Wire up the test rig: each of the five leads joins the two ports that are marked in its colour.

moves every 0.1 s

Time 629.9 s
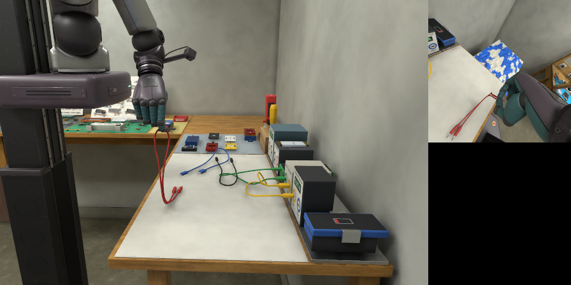C517 R468545418505599509513508401000t518539607i519551608m507545563r490543556l478542551e436421393

R496549455497495500500e507547459
R497549455497496500500e503547462
R498550455497496500500e498547466
R499550455497496499500e496546470
R501550456497496499500e496544474
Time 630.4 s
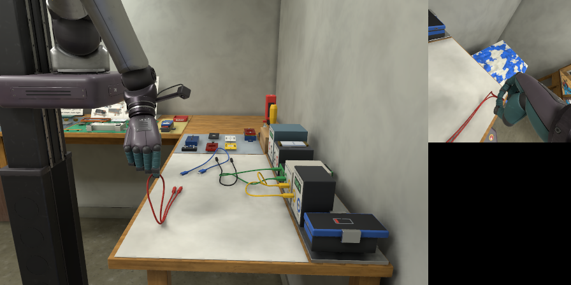C517 R467566399505600507520506402000t518539607i519551608m507545563r490543556l478542551e437441377

R505549457497496499500e497543478
R509549459497496500500e500542481
R514545463497495500500
R518541469497495500500
R518535477497495500500
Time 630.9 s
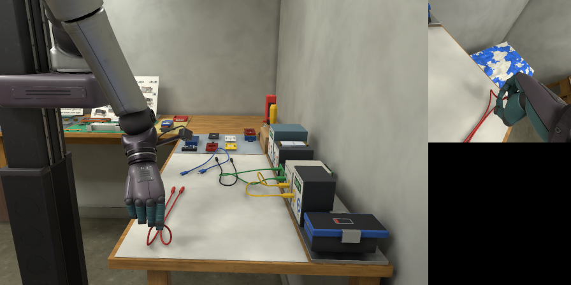C517 R472587381505600503527502404000t518539607i519551608m507545563r490543556l478542551e437458369

R516530484498496500500
R510519491t501512492i502491492m500500502r500499502l500499501
R504509496t501501498i500503498m500500504r500496504l501499503
R501502499t500493500i498512500m500497508r500498508l501498507
Rt500490501i498513501m500499509r500499507l500499504
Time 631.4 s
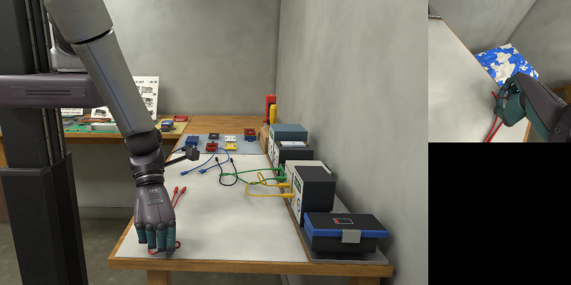C517 R476595377505600502530501405000t518538605i519555607m507544567r490540561l479540554e441465368

Rt499490502i498510501m500498504
Ri500503500m500500502r500500502l500500502
Rt500495501m499501502r500500502
Ri500499500r500500501
R499500501l500500501
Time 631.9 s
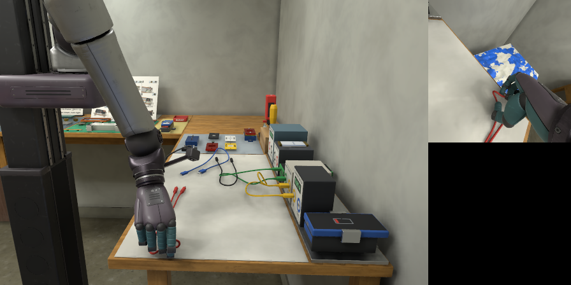C517 R476595377505600502530500405010t517529606i518564608m506543574r490540566l478540558e441465368

Rt500498501
Rt500499501
Rl501499501
Rt500500501
hold
R499495501t500501500i500498500
R499486501t500506497i501493497m500500498r500500498l500501498e494488501
R500473502499499499500t500503499i500497499m501500500r500500499l500501500
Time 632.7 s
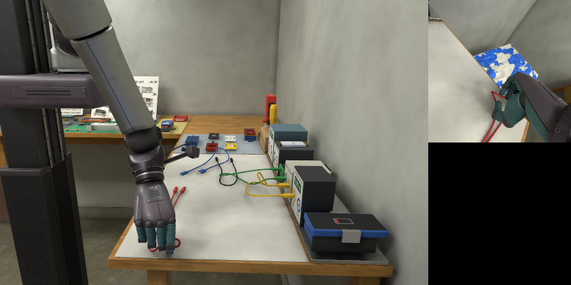C517 R476593377505600502531501405004t518532605i518560606m506543573r490540565l479539559e440464369

R501461504499497499500t501509497i502492497m500500498r500500498l500500498
R504458515500494500500t500500501i500499500m500500501r500500501l500500501
R510462532500491500500t501505498i501494498m500500499r500500499l500500499e507466516
R515472549500489500500t500496502i499505502m500500502r500500502l500500501e518481515
R519482559500487500500t499496502r500500501e528495514
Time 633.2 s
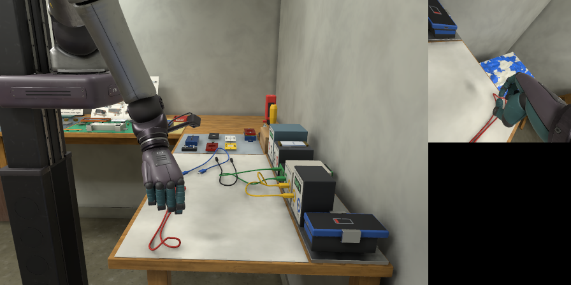C517 R480577389505600502541500409001t518535605i519558606m506543573r490540565l479539559e441450374

R520490563500485500500e536505514
R521494565500483500500e540510515
R521496566500481500500e542513518
R521497566500480500500e542513521
R521497565500479500500e542512526
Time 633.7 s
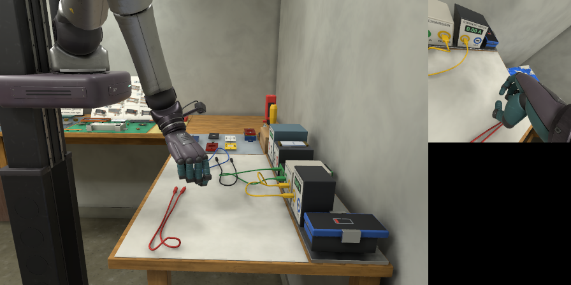C517 R489575417504600503564500423005t517532607i518562607m506543574r490540566l479539559e458453381

R521498565500478500500e541510528
R521497565500477500500e538511530
R521498565500477500500
R520497565500478499500
R521497565501478499500e532505536
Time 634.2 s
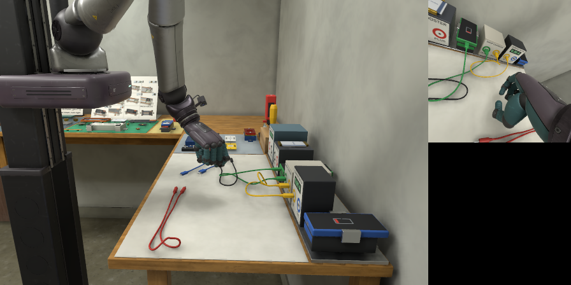C517 R499574445503600503586499449005t517532607i518562607m506543574r490540566l479539559e475457395

R521497565501478500500e528504536
R521497565500478500500e526504537
R521497565500479500500e524503538
R521497565500479500500e522503540
R520498565501481500500e520504540
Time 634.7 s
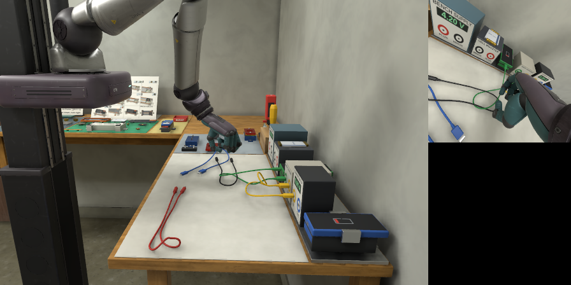C517 R508573473501600504598500479005t517532607i518562607m506543574r490540566l479539559e487459412

R519501563501482499500e519506540
R517506560501485499500e518511539
R515511555500487500500e516517537
R511519547500489500500
R507525537500491500500
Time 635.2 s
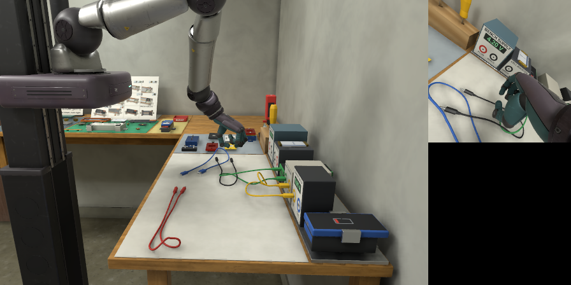C517 R515578498500600504600500500005t517532607i518562607m506543574r490540566l479539559e494464428

R503529526501493499500
R500530518501495499500
R499526513
R499521510
R499515506
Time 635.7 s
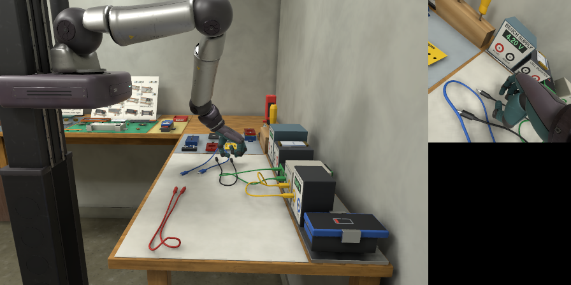C517 R516590506500600505600499505005t517532607i518562607m506543574r490540566l479539559e498475437

R499508503500500500500
hold
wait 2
R500501501
R500504502e501506499
R500507502
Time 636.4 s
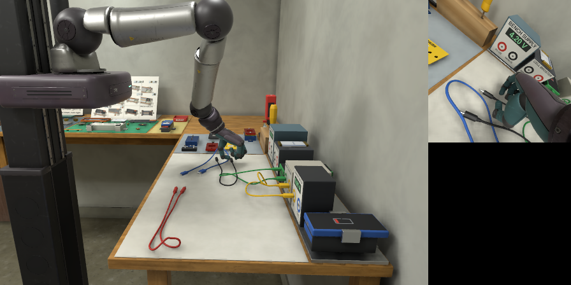C517 R516592507500600505600500505005t517532607i518562607m506543574r490540566l479539559e498478438

R499509502
R499509501
R499507501501500500500
R499504499
R499502499
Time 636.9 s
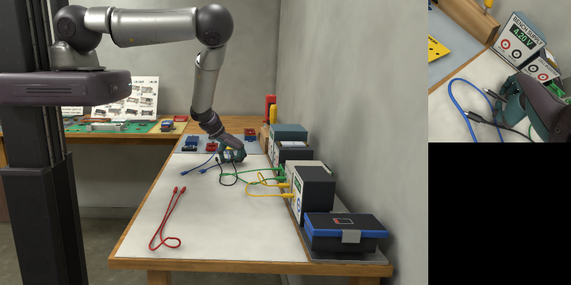C517 R516595508500600505600500505005t517532607i518562607m506543574r490540566l479539559e498481439

R499501499500500500500
hold
Rt500505500i500496501
hold
Ri500495500
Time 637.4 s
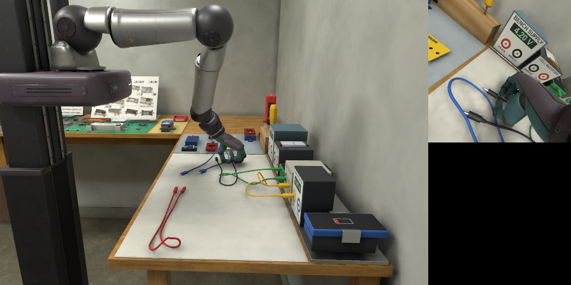C517 R516596508500600505600500505001t517536607i518559608m506543574r490540566l479539559e498481439

Ri500494500
Ri501495500
Rt500496500i501495500
Rt500499499i500498499
R499500499t501505497i501494497m500500498r500500498l500500498
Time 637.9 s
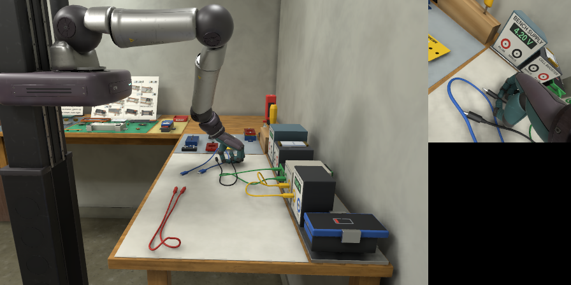C517 R516596508500600505600500505000t517535607i519553608m506543574r490540566l479539559e498481439

Rt501510495i501492495m500500497r500500497
Rt502510495i502492495m500500497r500500497l501500497
R499498499t501509496i502492495m500500497r500500497
R499495499m500500497r500500497l501501498
R499491499m500500497r500500497l500500498
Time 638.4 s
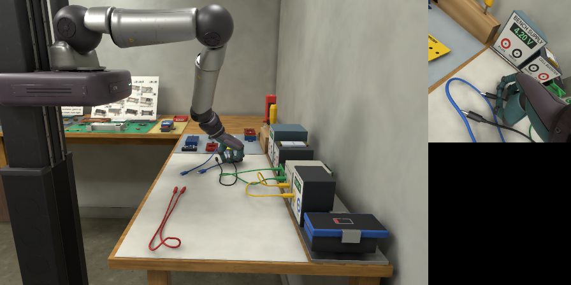C517 R516595508500600505600500505000t518538605i523552607m506543570r490540561l479540556e498481439

R500486499t501509496m500500497r500500497l500500498
R499482499t501506497i497495497m500500497l500500498
R499478500t500503499i496497499m500500497r500501497l500501498
R499480500m500500497l500501498e498486495
Rt501504498m500501498
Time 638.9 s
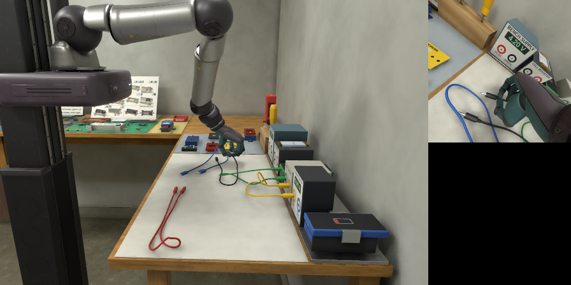C517 R516588508500600505600500505000t516538606i519552608m506543565r491541557l479541552e498475438

Ri501495497r499502499l500501499
hold
R499499499
hold
R499498499500501500500
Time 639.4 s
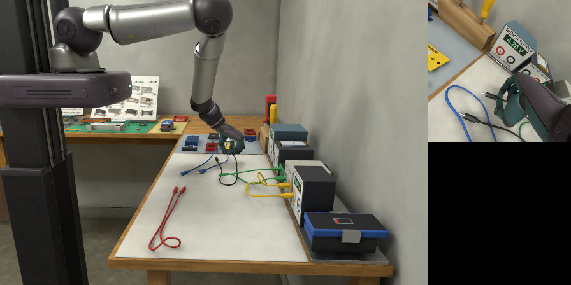C517 R516587508500600505600500505000t516537606i519552608m506544564r490542556l478542551e498474437

R501493498500505500500
R503487496501510500500
R504482495501517500500
R505480494501523500500
R505479493502528499500e500498505
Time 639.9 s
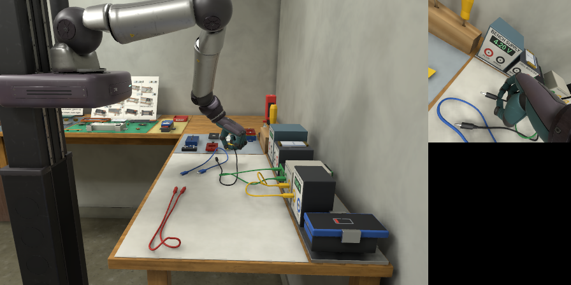C517 R518581506501600506599500483000t516537606i519552608m506544564r490542556l478542551e498472438

R506480492502532499500e501502504
R506483489502535499500
R506486487502536499500
R507491485501537499500
R507495484501537498500
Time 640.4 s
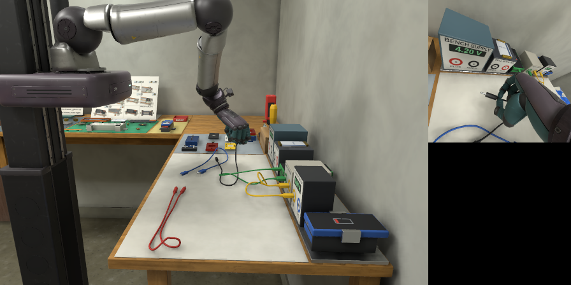C517 R522575501507599508577500436000t516537606i519552608m506544564r490542556l478542551e498473440

R507499483501537498500t502505498
R507501483501536498500t502506498i501494497e502519503
R508503484501536498500m500501499e501520503
R509507485501536498500
R510510489501536498500r500501499
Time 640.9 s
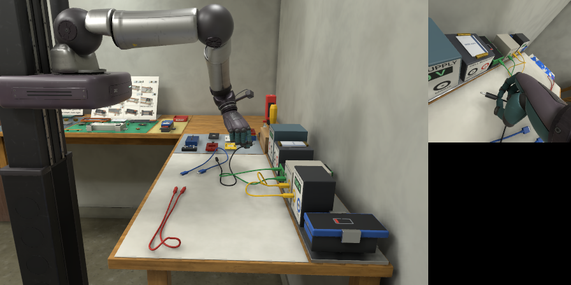C517 R526577494513599504532500405000t516538606i520552609m506545563r490542556l478542551e499481442

R511511492501535498500
R512514495500532498500
R512515497500528498500t502507496i501493495
R513514498500523499500t502508496i501492495
R514511499500518499500t502509495i501491494
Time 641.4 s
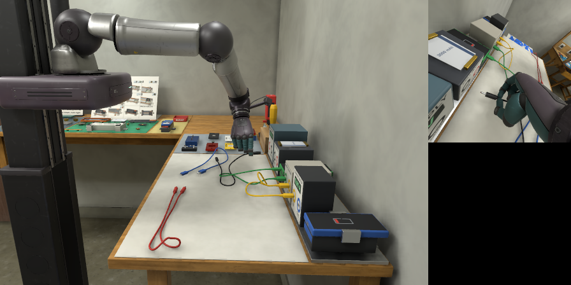C517 R532583493516599498488500401000t516538606i519552608m506545563r490543556l478542551e499490448

R516507498500511499500t502510495
R515504499
R511501498i500491494
hold
Rt502508496i500492495
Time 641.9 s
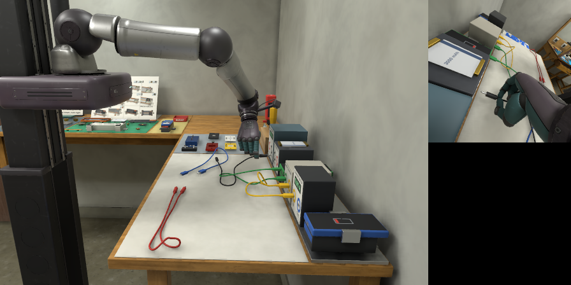C517 R537585492516599497481500402000t516538606i519552608m506545563r490543556l478542551e499493452

Rt502507497i501493496
hold
hold
R503498501501501505500
R506498501501502509500
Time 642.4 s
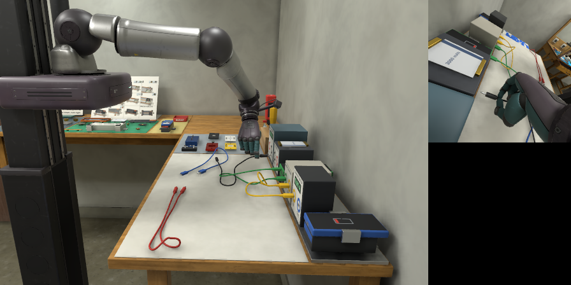C517 R537584493513599497481500402000t516538607i519552609m506545563r490543556l478542551e499493452

R507498501501502509500
R506499500
R504499499
R504499499
R503498499
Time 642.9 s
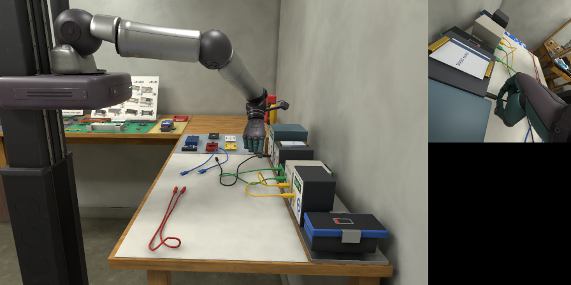C517 R540584493507600497480499402000t516538607i519552609m506545563r490543556l478542551e498494454

R503498499
R502498499
hold
hold
Ri502492495
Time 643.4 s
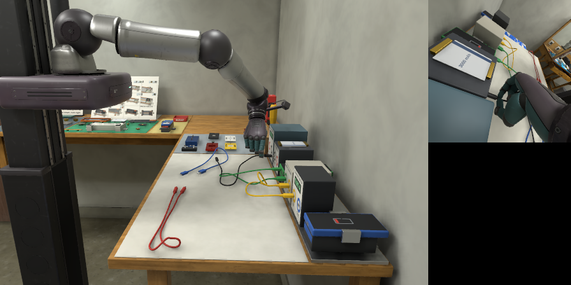C517 R540584493507600497480499402000t516538607i519552609m506545563r490543556l478542551e498494455

Rt503509495i502491494
hold
Rt502510494i500490493
R501499499
R502499498
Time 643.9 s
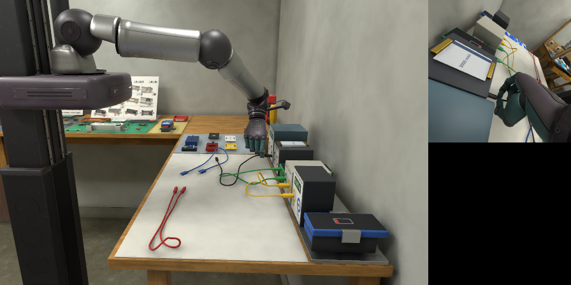C517 R541584493507600497480499402000t516538606i520552609m506545563r490543556l478542551e498494455

R504499498
R505499498
R506499498
R507499498
R508499498
